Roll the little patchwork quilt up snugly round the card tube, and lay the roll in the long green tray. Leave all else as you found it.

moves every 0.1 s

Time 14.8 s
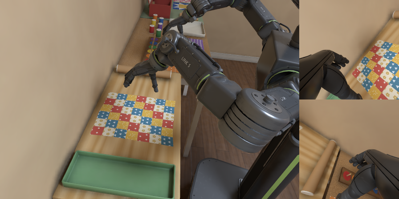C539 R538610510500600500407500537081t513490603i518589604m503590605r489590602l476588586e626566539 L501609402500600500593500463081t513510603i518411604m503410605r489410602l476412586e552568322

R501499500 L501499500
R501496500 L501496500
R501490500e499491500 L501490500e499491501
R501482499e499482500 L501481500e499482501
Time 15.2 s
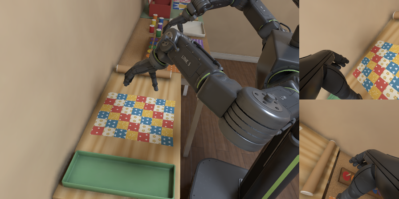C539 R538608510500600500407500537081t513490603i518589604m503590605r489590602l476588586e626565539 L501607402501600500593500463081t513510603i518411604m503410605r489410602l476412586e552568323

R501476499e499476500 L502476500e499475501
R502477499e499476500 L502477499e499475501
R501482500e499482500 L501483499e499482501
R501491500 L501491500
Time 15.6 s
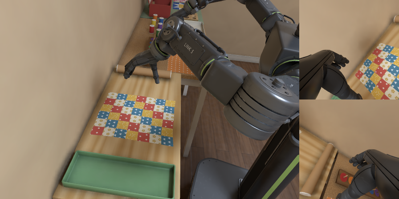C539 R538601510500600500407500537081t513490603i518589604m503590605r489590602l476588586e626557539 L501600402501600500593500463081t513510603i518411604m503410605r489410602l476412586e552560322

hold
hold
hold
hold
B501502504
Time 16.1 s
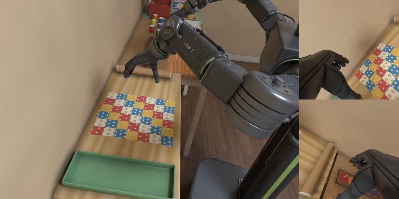C539 R538601510500600500407500537081t513490603i518589604m503590605r489590602l476588586e626557539 L501599402501600500593500463081t513510603i518411604m503410605r489410602l476412586e552559323

B503508517
B506517535
B508524549
B509528556
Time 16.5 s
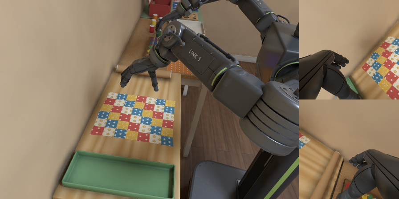C539 R525601495500600499404500528081t513490603i518589604m503590605r489590602l476588586e609557532 L498599384500600500596500472081t513510603i518411604m503410605r489410602l476412586e556559309

B509528555
L503498500 B508523546
B505514530
hold
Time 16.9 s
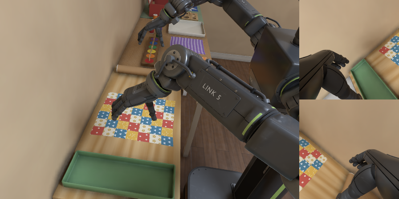C539 R508601468500600501401500515081t513490603i518589604m503590605r489590602l476588586e588557519 L497600355501600501599499485081t513510603i518411604m503410605r489410602l476412586e565559290

hold
hold
hold
hold
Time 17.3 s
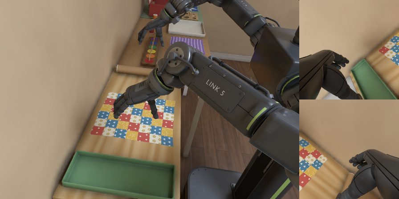C539 R509601470500600500401500514081t513490603i518589604m503590605r489590602l476588586e587557518 L498599357500600500599500485081t513510603i518411604m503410605r489410602l476412586e565559290

hold
hold
hold
hold
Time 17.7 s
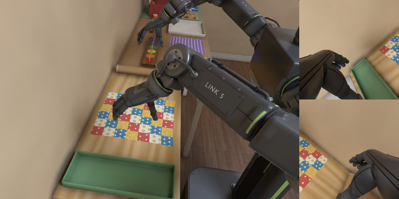C539 R508601469500600500401500514081t513490603i518589604m503590605r489590602l476588586e587557518 L497599356500600500599500485081t513510603i518411604m503410605r489410602l476412586e565559290

hold
hold
R500510508500512500500t500501500i500499500m500499500r500499500l500499500 L497508505t500499500i500501500m500501500r500501500l500501500
R499520517500525500500t500505501i500495501m500495500r500495500l500497502e494498496 L492517510t500494501i500506501m500507500r500507500l500505503
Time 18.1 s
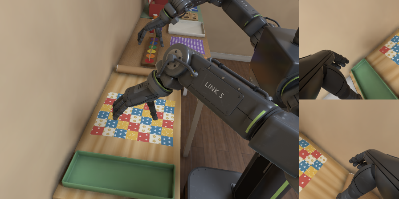C539 R508602470500600500402500518081t513490603i518589604m503589605r489590602l476587586e587557518 L497600356500600500599500485081t513510603i518411604m503411605r489410602l476413586e564559291

R498528525500533500500t500504501i500494501e491494492 L488524515t500489501i500511501m500512500r500512500l500508504
R497531527500536500500t500508501i500493501m500495500r500495500e489488488 L487526516t500485501i500514501m500512500r500512500
R498532529501536500500i500495500m500495500r500495500l500497501e486491487 L486527517t500487500i500512500m500512500r500512500l501507503
R498533529501537501500t500504500m500495500r500495500l500496502e482491484 L487528517t500488500i500511500m500512500r500512500l501508502
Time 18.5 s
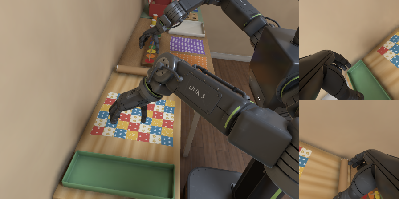C539 R507613479501600499417501556071t513498605i518580606m503583605r490583602l476584588e584554515 L492609362501600500599499485058t513495605i518426606m503424605r490424602l477421590e558560295

R498534530501537501500t500510501i500495500r500497500e480497485 L486529517t500494500i500510500m500512500r500512500l500510502
R497535531501536500500t500500499i500501500e477500483 L485530518t500494500i500505500m500505500r500505500
R497536532501536500500t500499500i500501500e476503482 L484531519t500496500i500504500m500504500r500504500l500505500
R497537533501536500500e475509483 L485532520l500504500
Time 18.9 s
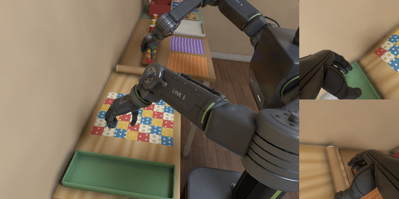C539 R506625490500600499449501586066t513501605i518579605m503580605r490580602l476581589e577554510 L487620368501600500599499485040t513487605i518435606m503434605r490434602l477431592e551561302

R497539533501537500500t500498500 L484533520t500497500i500504500
R497540534501537500500 L484533520t501487498i500508499m500505499l500502500
R497542536501536500500 L483535521t500499500i500499500m500501500
R497540534501534501500e478529487 L483534521i500497500m500499500
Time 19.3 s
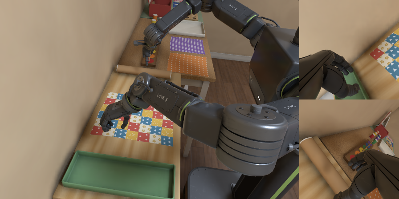C539 R504639502501600500491500600068t513499605i518579605m503580605r490580602l476581589e569561506 L481632375501600500599499485027t513479604i518441605m503439605r490436602l477434592e544566310

R499528524501524501500e484520489 L488524515
Lm500499500
hold
hold
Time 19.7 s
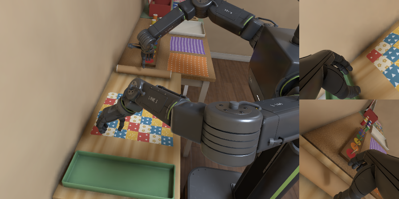C539 R503647508500600500512500599068t513499605i518579605m503580605r490580602l476581589e565566504 L477638379501600500599499485036t513484605i518436605m503436605r490436602l477434592e540569315

L502499499500500501500
hold
hold
R501513501t500502500i500497500m500497500r500497500l500499501
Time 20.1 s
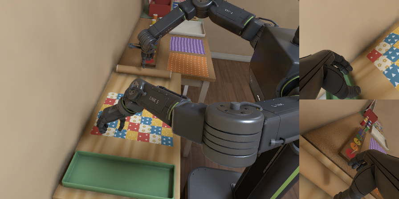C539 R504646508500600500512500599068t513499605i518579605m503580605r490580602l476581589e565566503 L477638379500600500599500485036t513485605i518436605m503436605r490436602l477434592e540569315

R501525501499501500500t500504500i500498500m500499500l501497501
R501531501t500509501i500496501m500498500
R500528501t500503500i500496500m500496500r500496500l500497501
R501523500t500502500i500498500m500499500
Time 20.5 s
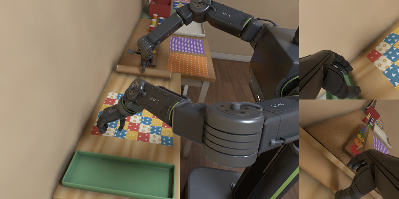C539 R504656508500600500513500599058t513506605i518575606m503577605r490577602l478575591e563572502 L477638379500600500599500485036t513485605i518436605m503436605r490436602l477434592e540569315

R501518500t500505500i500497500m500498500
R502511500t500498500i500501500
Rt500504500i500498500m500498500r500496500l500501500
Rt500509500i500495500m500496500r500499500l500502499
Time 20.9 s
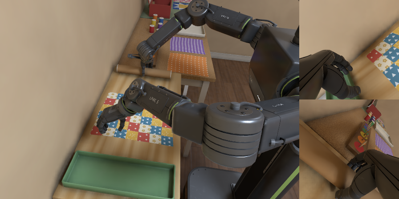C539 R504661508500600500513500599056t513506605i518574606m503575605r490574602l477574592e562575502 L477638379500600500599500485036t513485605i518436605m503436605r490436602l477434592e540569315

Rr500496500l500498500
Rt500496500i500498500m500496500r500496500l500497500
Ri500495500m500492500r500490500l499492499
Ri500501500m500488500r500488500l499494499
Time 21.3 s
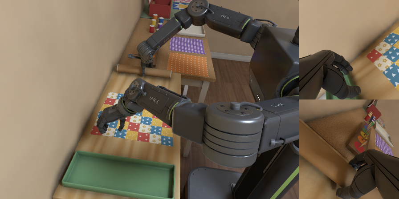C539 R504661508500600500513500599048t513510605i518570606m503571605r490569602l478569593e562575502 L477638379500600500599500485036t513485605i518436605m503436605r490436602l477434592e540569315

Rt500496499m500488500r500488500
R501499499t500501500i500498500m500501500r500498500l500499499
Rt500508499i500493499m500504499
Rt500515499i500490499m500503499
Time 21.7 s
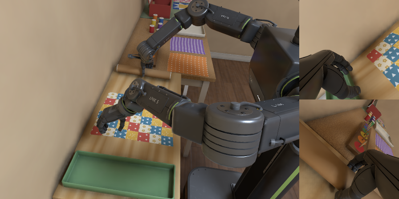C539 R504661508500600500513500599046t513506605i518566606m503564605r489561603l477563592e562575502 L477638379500600500599500485036t513485605i518436605m503436605r490436602l477434592e540569315

Rt500515499i500492499m500499499r500500499
Rt500515498i500490498m500494499r500497499l500499500
Ri500489498m500493499l500495500
Rt501515498
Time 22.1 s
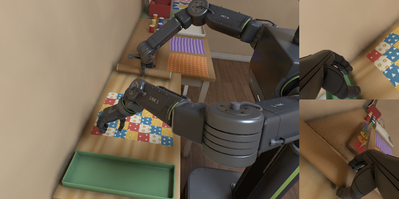C539 R504661508500600500513500599040t513510604i518563605m503563605r489562602l477562592e562575502 L477638379500600500599500485036t513485605i518436605m503436605r490436602l477434592e540569315

Rm500495500l500496500
Rm500496500
Rt500516498l500499500
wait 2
R502498500
hold
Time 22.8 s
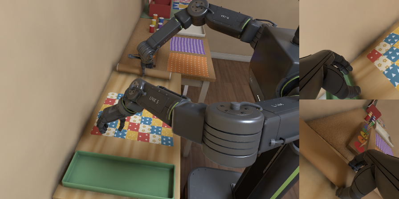C539 R504661508500600500513500599040t514509604i518562605m503562605r489561602l477559592e562574502 L477638379500600500599500485036t513485605i518436605m503436605r490436602l477434592e540569315

hold
hold
R501482494500499500500
R500468488500497500500t499516498i499492499
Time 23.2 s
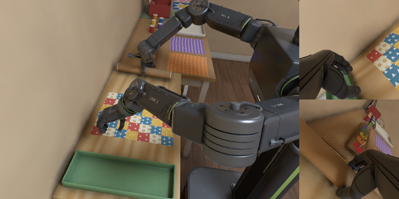C539 R504658508500600499512501599040t514509604i518562605m503562605r489561602l477559592e562574502 L477638379500600500599500485036t513485605i518436605m503436605r490436602l477434592e540569315

R499465481500494500500
R498473473500490500500
R496484462500482500500
R495490452500475500500e493486486
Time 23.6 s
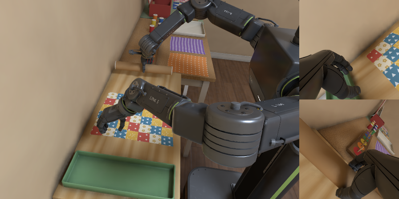C539 R502649497500600500497500600040t513509604i517562605m503562605r489561602l477559592e563567501 L477638379500600500599500485036t513485605i518436605m503436605r490436602l477434592e540569315

R494494445500469500500
R494495442500465500500
R495497442500464500500
R495498442500464500500
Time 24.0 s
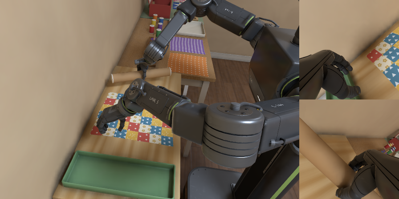C539 R500648480500600500462500592040t513509604i517562605m503562605r489561602l477559592e561563496 L477638379500600500599500485036t513485605i518436605m503436605r490436602l477434592e540569315

R494499442499465500500t498516498m500496499
R494500443499466500500
R495502444499468500500e490505485
R495503445499469500500e490511487
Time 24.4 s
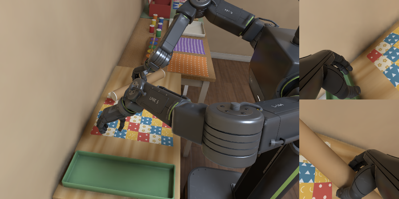C539 R497648457500600500425500566040t512509604i517562605m503562605r489561602l477559592e557562491 L477638379500600500599500485036t513485605i518436605m503436605r490436602l477434592e540569315

R495505447499470500500e490516489
R495507448499471500500e490521490
R495509450499472500500e489520486
R495511451499473500500e489518483
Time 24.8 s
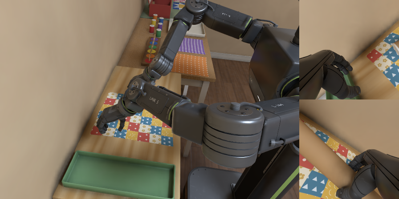C539 R495651441501600500408501539040t512509604i517562605m503562605r489561602l477559592e554567486 L477638379500600500599500485036t513485605i518436605m503436605r490436602l477434592e540569315

R495512452499474501500
R495512456500476501500
R497509470500484501500
R499504485499492500500
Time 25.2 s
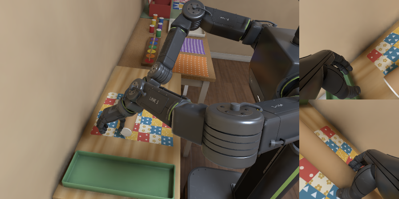C539 R493655425500600501401500511040t512509604i517562605m503562605r489561602l477559592e550572479 L477638379500600500599500485036t513485605i518436605m503436605r490436602l477434592e540569315

hold
L501499501
hold
R501499501500500501500
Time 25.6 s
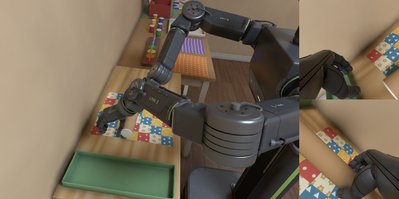C539 R493655425501600500400501510040t512509604i517562605m503562605r489561602l477559592e550572479 L477638379500600500599500485036t513485605i518436605m503436605r490436602l477434592e540569315

hold
R500503502500499500500
R499510502500498500500m501495498r500499500
R498514502500498500500
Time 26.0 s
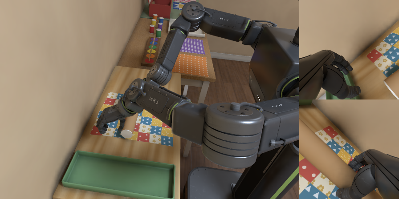C539 R493657425500600500400500508040t512509604i517562605m503562605r489562602l477559592e550573479 L477638379500600500599500485036t513485605i518436605m503436605r490436602l477434592e540569315

R499514501
R500510501t500508499i500496499m500498499r500499500
Rt500501500i500501500m499500500r500499500l499500500
Rt500499500m500501500r500501500l500501500
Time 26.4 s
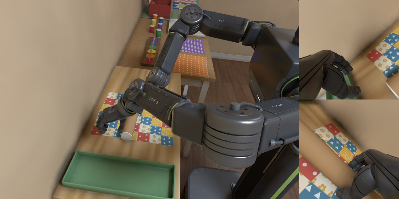C539 R492661425500600500400500508042t513508604i517563605m503562605r489562602l476559592e550576479 L477638379500600500599500485036t513485605i518436605m503436605r490436602l477434592e540569315

Rt500499500i500502500m500502500r500502500l500502500
Rt500498500i500502500m500502500r500503500l500503500
Rt500498500i500503500m500503500r500503500l500504500
Rt500493500i500510500m500510500r500511500l500513500
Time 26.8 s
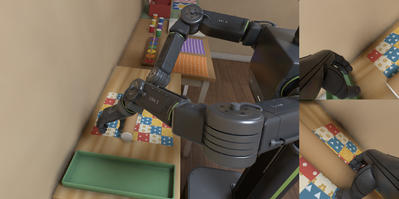C539 R492661425500600500400500508048t513506604i517566605m503565605r489565602l476564592e550576479 L477638379500600500599500485036t513485605i518436605m503436605r490436602l477434592e540569315

Rt500496500m500510500r500511500l501512500
Rt500499500
hold
Rl500502499
Rt500501500
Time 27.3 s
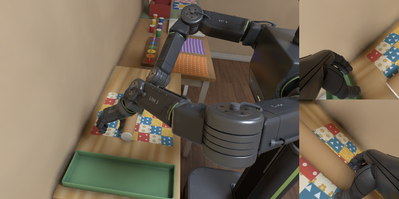C539 R492661425500600500400500508059t513503604i517574605m503574605r489575602l477575592e550576479 L477638379500600500599500485036t513485605i518436605m503436605r490436602l477434592e540569315

hold
hold
R502484500 L501499500500500499500
R501469500 L501499501500499498500
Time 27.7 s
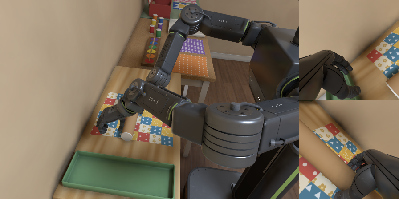C539 R493660425500600500400500508058t513504604i517574605m503574605r489575602l477576591e550575479 L477638379500600500599500485036t513485605i518436605m503436605r490436602l477434592e540569315

R500465502 L500500501
R498472506t500503500i501497500m500497500r501497500l500494501 L499501504499500499500
R488483519500502499500t500509500i501491500m500492500r501492500l500492501 L491507511499500499500
R478489532500504498500t500502500i500499500m500499500r500494500l500495501 L483513521e486507529
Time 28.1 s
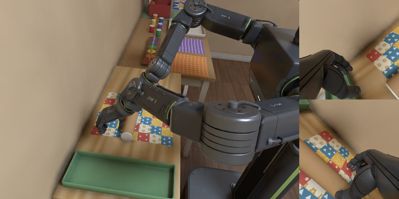C539 R492650426500600500400500508055t513505604i518573605m503573605r489574602l477573591e551569482 L477638379502600500599498486036t513485605i518436605m503436605r490436602l477434592e539570317

R469494542500505498500t500507500i500497500m500498500r500494500l500497500 L477518528e482512539
R466497545500505498500t500503500i500496500m500496500l500496500 L476521532e483515542
R468500540t500504500i500495500m500495500r500496500 L478522532
R471504532t500504500i500495500m500495500 L481522531
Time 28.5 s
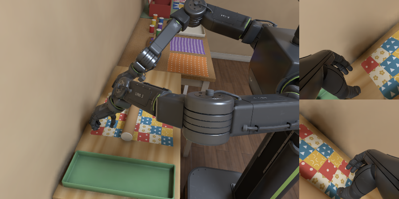C539 R480648442504600500401504514042t513512605i518566605m503567605r490566602l477566592e553570485 L468646390504600499599496486036t513485605i518436605m503436605r490436602l477434592e533574331

R474509526i500498500m500499500 L484522530
R476515522t500509499i500495500m500498500 L485522529
R478521518t500501500i500499500m500499500 L487523529
R481524514 L490522527
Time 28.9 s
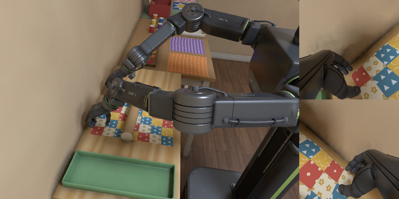C539 R470653450504600500401504514033t513518604i518562605m503565605r490564602l477566592e551577484 L462654400504600499599496486036t513485605i518436605m503436605r490436602l477434592e531582344

R488519509m500499500 L494515519
Ri500501500 L498507510
hold
hold
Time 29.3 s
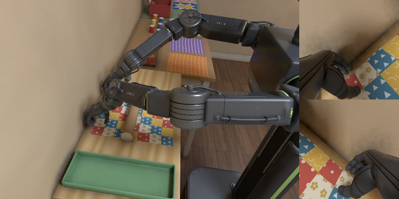C539 R467658453504600500401503514036t513516605i518563605m503564605r490564602l477566592e550581482 L460658405503600499599497486036t513485605i518436605m503436605r490436602l477434592e530586350

hold
hold
hold
hold
L502498499
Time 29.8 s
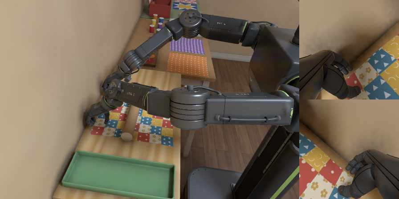C539 R467658453503600500401503514036t513515605i518564605m503564605r490564602l477566592e550581482 L460658406503600499599497486036t513485605i518436605m503436605r490436602l477434592e530586350

hold
hold
hold
R501505499 L502505500
R501510499 L502510500
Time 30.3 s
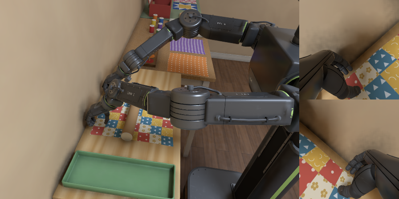C539 R467658453503600500401503514036t513515605i518564605m503564605r490564602l477566592e550582481 L460658405503600499599497486036t513485605i518436605m503436605r490436602l477434592e530586350

R501512499 L502513499
R501511500 L501511499
R502508500 L501508500
R502506500 L502505500
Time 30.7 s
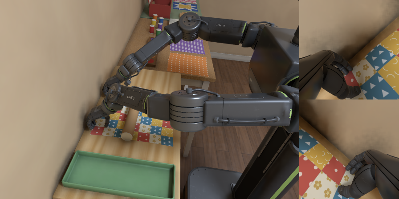C539 R467663452503600500401503514036t513515605i518564605m503564605r490564602l477566592e550584480 L460663405503600499599497486036t513485605i518436605m503436605r490436602l477434592e531589351

L502503500
hold
hold
hold
R502500500t500502500i500499500r500495500l500496500 L503501499t500498500i500501500r500505500l500504500
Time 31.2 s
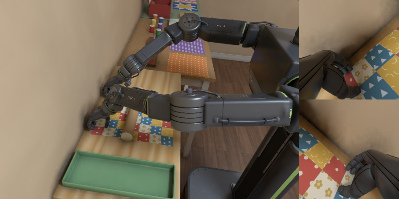C539 R467663453503600500401503514036t513515605i518564605m503564605r490564602l477566592e550585480 L460663405502600500599497486036t513485605i518436605m503436605r490436602l477434592e531589351

R503500500t500507499i500497500m500499500r500494500l500494500 L504500499t500493499i500503500m500502500r500506500l500506500
R505500499t501511498i500494499m500497499 L505500499t501489498i500506499m500503499
R505500499t500508499m500497500r500497500l500497500 L505500499t500492499l500503500
R505500499t501508498i500494499m500496499r500497500l500498500 L505500499t500492498i500506499m500503499r500502500l500502500e500497501
